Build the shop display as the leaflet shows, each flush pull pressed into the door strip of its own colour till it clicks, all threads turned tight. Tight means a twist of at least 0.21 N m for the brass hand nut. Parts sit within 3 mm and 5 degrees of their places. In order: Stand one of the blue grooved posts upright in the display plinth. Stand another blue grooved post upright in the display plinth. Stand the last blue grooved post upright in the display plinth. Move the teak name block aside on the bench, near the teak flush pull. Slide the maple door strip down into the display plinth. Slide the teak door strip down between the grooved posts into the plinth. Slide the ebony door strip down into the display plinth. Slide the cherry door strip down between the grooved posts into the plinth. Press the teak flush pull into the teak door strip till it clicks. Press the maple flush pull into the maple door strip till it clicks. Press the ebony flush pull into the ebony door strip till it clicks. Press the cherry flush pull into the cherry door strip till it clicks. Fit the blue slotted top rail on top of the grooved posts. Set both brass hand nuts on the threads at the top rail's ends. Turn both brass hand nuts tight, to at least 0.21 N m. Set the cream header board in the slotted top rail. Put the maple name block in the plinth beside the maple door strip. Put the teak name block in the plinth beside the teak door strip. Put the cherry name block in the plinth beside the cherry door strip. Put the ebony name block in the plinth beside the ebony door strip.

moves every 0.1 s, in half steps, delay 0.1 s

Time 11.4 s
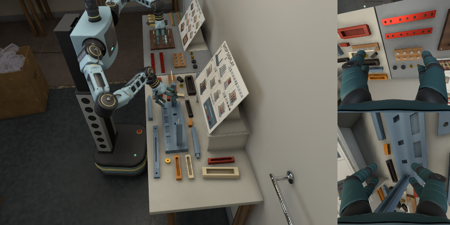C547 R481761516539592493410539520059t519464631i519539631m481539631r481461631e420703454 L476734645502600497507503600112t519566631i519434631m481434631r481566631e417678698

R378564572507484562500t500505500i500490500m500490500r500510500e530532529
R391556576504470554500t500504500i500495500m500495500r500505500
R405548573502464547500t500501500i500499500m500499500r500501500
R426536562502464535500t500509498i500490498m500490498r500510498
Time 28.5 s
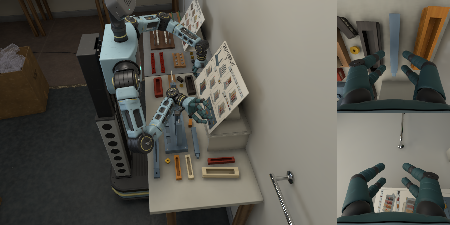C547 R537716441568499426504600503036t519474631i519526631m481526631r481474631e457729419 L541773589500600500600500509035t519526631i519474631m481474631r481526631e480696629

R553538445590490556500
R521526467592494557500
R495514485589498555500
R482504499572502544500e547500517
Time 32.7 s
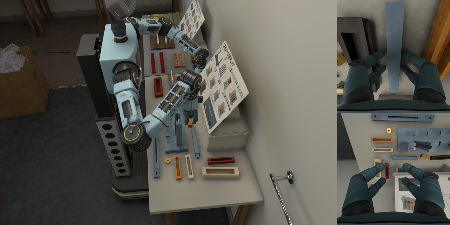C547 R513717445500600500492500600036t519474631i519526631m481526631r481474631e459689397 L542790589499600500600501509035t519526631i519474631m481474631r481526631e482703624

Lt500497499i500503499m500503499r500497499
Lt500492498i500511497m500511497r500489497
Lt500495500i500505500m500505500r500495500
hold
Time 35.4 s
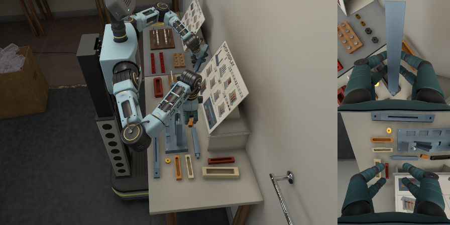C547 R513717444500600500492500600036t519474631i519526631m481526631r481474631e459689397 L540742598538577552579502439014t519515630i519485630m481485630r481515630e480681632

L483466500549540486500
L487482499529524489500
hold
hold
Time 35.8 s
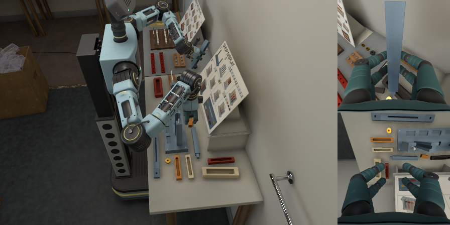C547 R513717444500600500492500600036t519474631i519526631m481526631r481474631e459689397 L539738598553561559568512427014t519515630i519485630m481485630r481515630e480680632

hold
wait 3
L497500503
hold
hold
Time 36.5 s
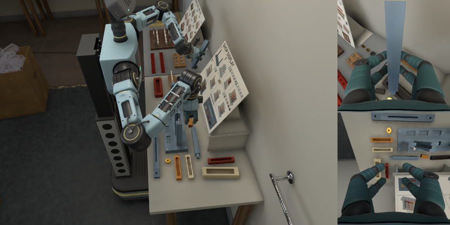C547 R513717445500600500492500600036t519474631i519526631m481526631r481474631e459689397 L539738599553561559568512427014t519515630i519485630m481485630r481515630e480680632

hold
hold
B498495500
B494486500
B490475500
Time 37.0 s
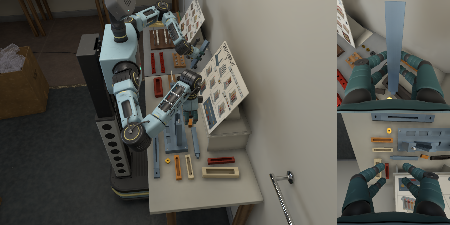C547 R513717443500600500492500600036t519474631i519526631m481526631r481474631e459689394 L538738598552562559568512427014t519515630i519485630m481485630r481515630e479680630

B487465500
L495494487503500500500 B483455501
B480448501
B478443501
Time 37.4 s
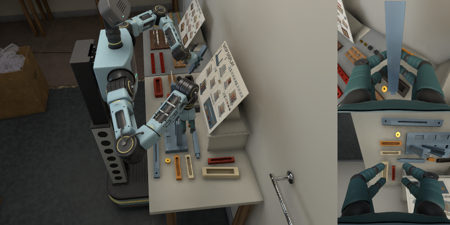C547 R507717425500600500492500600036t519474631i519526631m481526631r481474631e453689376 L533738579552561559568512427014t519515630i519485630m481485630r481515630e474680612

L497498500 B477439500
B476437500
B475437500
B476439501
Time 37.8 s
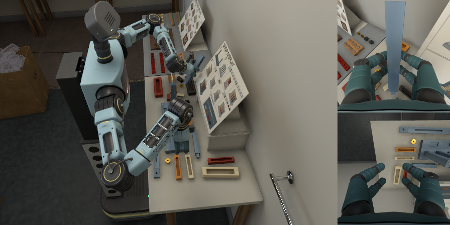C547 R499717398500600500492500600036t519474631i519526631m481526631r481474631e446689350 L525738552552561560568513428014t519515630i519485630m481485630r481515630e466680586

B478443501
B480448501
B482455500
B486464500
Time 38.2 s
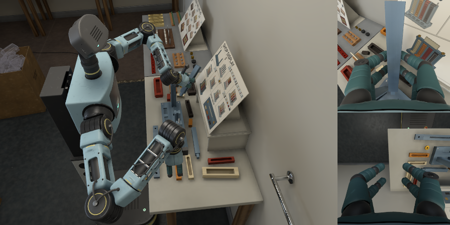C547 R492717373500600500491500600036t519474631i519526631m481526631r481474631e439689328 L517738528552561560568513428014t519515630i519485630m481485630r481515630e459680563

L497500506 B490474500
B494484500
hold
hold
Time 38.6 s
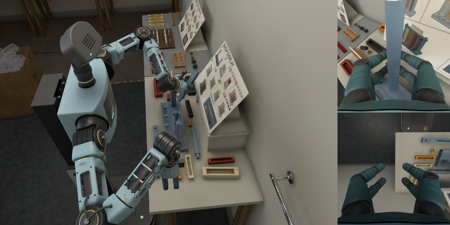C547 R490717367500600500491500600036t519474631i519526631m481526631r481474631e437689320 L515738522552561560568513428014t519515630i519485630m481485630r481515630e456680556

hold
hold
hold
hold
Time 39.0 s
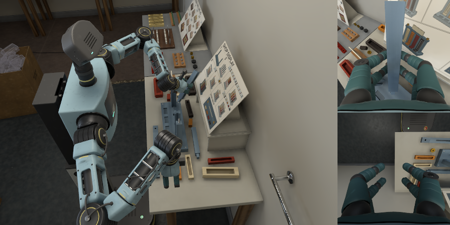C547 R490717368500600500491500600036t519474631i519526631m481526631r481474631e437689320 L515738523552561560568512428014t519515630i519485630m481485630r481515630e457680556

hold
hold
hold
hold
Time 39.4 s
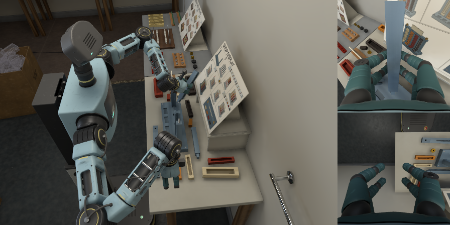C547 R490717368500600500491500600036t519474631i519526631m481526631r481474631e437689320 L515738523552561560568513428014t519515630i519485630m481485630r481515630e457680556

hold
L487508490504510490500
L476522479508520477500
L457540467513536460500
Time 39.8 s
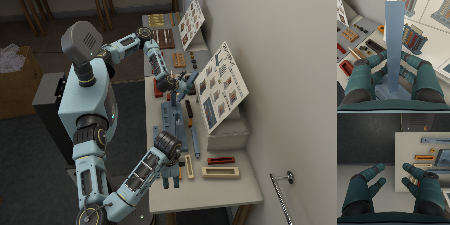C547 R490717368500600500491500600036t519474631i519526631m481526631r481474631e437689320 L514739521558557558565511425014t519515630i519485630m481485630r481515630e456681556

L443554462516548446500
L424566466515554429500e476584505
L410570478510558418500e449608512
L409566499500554419500e421606524
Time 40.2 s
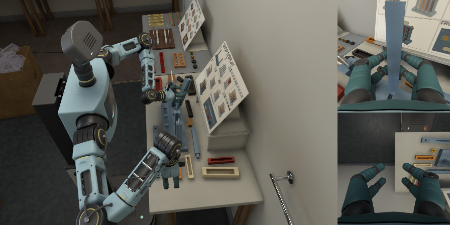C547 R490717368500600500491500600036t519474631i519526631m481526631r481474631e437688320 L504749515588524541543498410014t519515630i519485630m481485630r481515630e453694556

L417558517491550428500e413582527
L436546527489544445500e423552526
L454534528491536461500e441530518
L475520518494522477500e465516511
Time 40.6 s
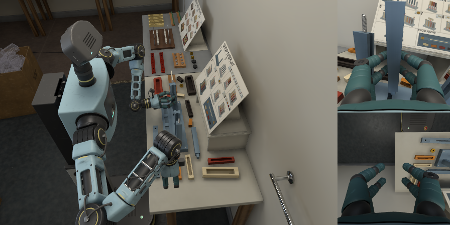C547 R490717368500600500491500600036t519474631i519526631m481526631r481474631e437688320 L493756517598491515513482402014t519515630i519485630m481485630r481515630e440705560

hold
hold
hold
hold
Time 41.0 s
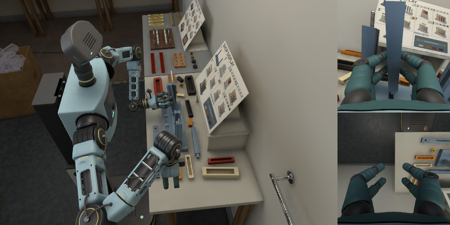C547 R490717368500600500491500600036t519474631i519526631m481526631r481474631e437688320 L492757518598486511508481402014t519515630i519485630m481485630r481515630e438706561

L497498503
hold
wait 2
L500504500500502500500
L500510500e496508499
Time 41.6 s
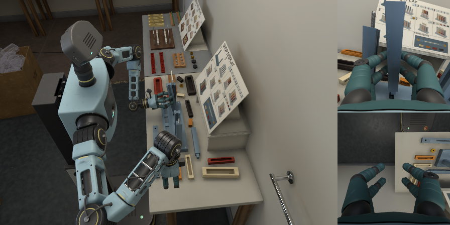C547 R490717368500600500491500600036t519474631i519526631m481526631r481474631e437688320 L492757519598487511508481402014t519515630i519485630m481485630r481515630e438706561

L499516501500502497500e493514496
L500520503e491518495
L497518503e490516496
L497514503e490512499
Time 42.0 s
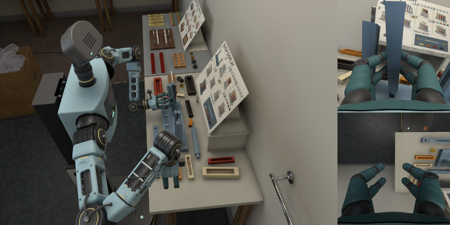C547 R490717368500600500491500600036t519474631i519526631m481526631r481474631e437688320 L492760519598485510507481402014t519515630i519485630m481485630r481515630e436709560

L493508504e486506503
L490504507e483502506
L490500507501500501500e482498507
L493500504503500503500e485498507
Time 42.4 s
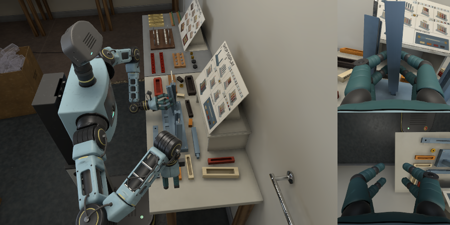C547 R490717368500600500491500600036t519474631i519526631m481526631r481474631e437688320 L491762519598485510507480402014t519515630i519485630m481485630r481515630e434710561

L500500497507502507500e487496507
L505502491513502510500t500487495r500477489
L510500487516502512500
L511502483517502514500
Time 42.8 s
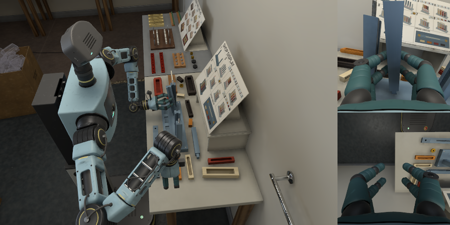C547 R490717368500600500491500600036t519474631i519526631m481526631r481474631e437688320 L492762519599488509507485401014t519515630i519485630m481485630r481516630e432709562

L512502484517502514500
L512502484517502514500
L511502486514502514500
L508502489510500510500
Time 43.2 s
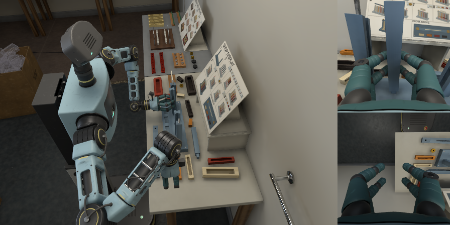C547 R490717368500600500491500600036t519474631i519526631m481526631r481474631e437688320 L494763516600496507507495400014t519515630i519485630m481485630r481515630e433708562

L504500493506500506500
L503500497
hold
hold
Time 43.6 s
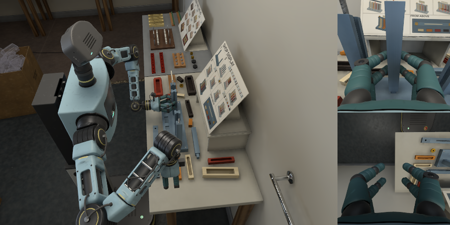C547 R490717368500600500491500600036t519474631i519526631m481526631r481474631e437688320 L495763515600499507507499400014t519515630i519485630m481485630r481515630e434708562

hold
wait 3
L497506500
L497514500
L499518501
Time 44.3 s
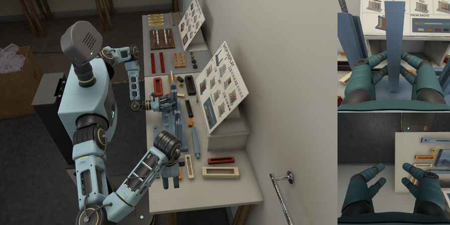C547 R490717368500600500491500600036t519474631i519526631m481526631r481474631e437688320 L495764515600499507507499400014t519515630i519485630m481485630r481515630e434708562

L500516500t500490497i500516493m500517493r500482492
Lt500497499i500506498m500506498r500494498
Lt500501500i500499500m500499500r500501500
Lt500503500i500497500m500497500r500503500
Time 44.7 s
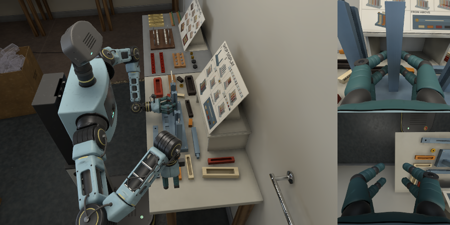C547 R490717368500600500491500600036t519474631i519526631m481526631r481474631e437688320 L495766515600499507507499400016t519517630i519484630m481484630r481516630e434709561

Lt500505500i500495500m500495500r500505500
Lt500508500i500491500m500491500r500509500
Lt500508501i500492501m500491501r500509501
L497500500t500505501m500494501r500506501
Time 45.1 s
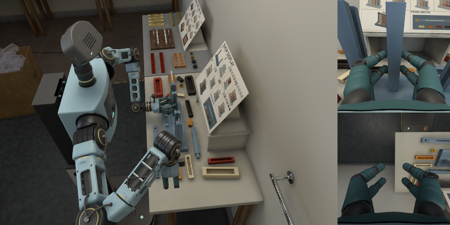C547 R490717368500600500491500600036t519474631i519526631m481526631r481474631e437688320 L496766515600499507507499400031t519524631i519477630m481477630r481524631e434709561

Lr500502501
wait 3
L494498500
L476486499
L455476498e472492515
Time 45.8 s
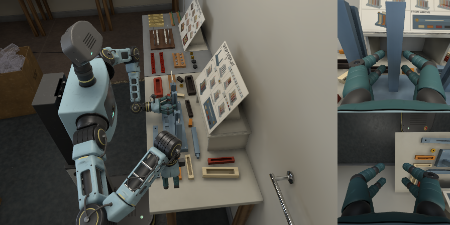C547 R490717368500600500491500600036t519474631i519526631m481526631r481474631e437688320 L495766514600499507507499400036t519526631i519474631m481474631r481526631e434709561

L438472493499500499500e461496515
L433474486496500496500e463504509
L443460467486504486500e468514502
L458438449477506478500e480520495
